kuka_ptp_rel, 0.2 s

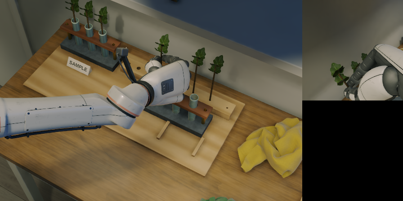R joints 52 9 103 67 37 -30, 621 -420 255, 77 34 -54, 39 -92 -2, 0, tips 21 54 177, 23 76 179, 9 63 91, -14 60 82, -31 59 74. Torso joints 428. Camera -172 -603 1194, 56 15 -81, 26 -97 0

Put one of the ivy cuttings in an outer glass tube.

PTP_REL {A1 -0.15, A2 1.73, A3 1.65, A4 4.52, A5 -0.88, A6 -4.98}
